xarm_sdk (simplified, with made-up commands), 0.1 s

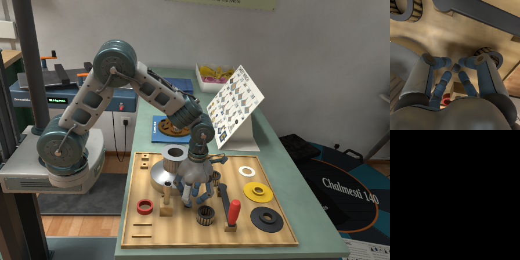R 496 -141 881, 0 0 -100, -46 -89 0, 30, tips 0 -24 158, 24 0 157, 0 25 157, -25 0 158. Base. Camera 374 -851 1550, 13 86 -50, 99 -9 10
arm.set_servo_cartesian([495.5, -140.5, 881.5, 179.9, 0.1, -27.5])
arm.set_gripper_position(159)
arm.move_thumb(0.0, -24.3, 157.7)
arm.move_index(24.1, 0.0, 157.3)
arm.move_middle(0.0, 24.8, 157.2)
arm.move_ring(-24.5, 0.0, 157.6)
base.move(0.0, 0.0, 0.0)

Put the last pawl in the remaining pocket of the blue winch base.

arm.set_servo_cartesian([494.2, -140.9, 881.4, 179.9, 0.1, -25.5])
arm.set_gripper_position(169)
arm.move_thumb(0.0, -26.3, 157.7)
arm.move_index(26.1, 0.0, 157.3)
arm.move_middle(0.0, 25.8, 157.2)
arm.move_ring(-25.0, 0.0, 157.6)
base.move(0.2, 0.0, 0.0)
